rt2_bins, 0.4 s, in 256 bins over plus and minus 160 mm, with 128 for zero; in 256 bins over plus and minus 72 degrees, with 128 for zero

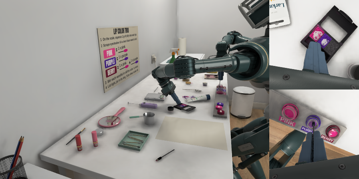R 270 -38 99, -3 -5 -100, 91 -42 -1, 2. L 336 332 24, -50 -27 -82, -47 88 0, 0. Base. Camera -275 1166 458, 73 -60 -32, -65 -76 -5

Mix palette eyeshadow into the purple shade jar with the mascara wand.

0 124 121 128 128 128 128 255 128 128 128 128 128 128 255 128 128 128
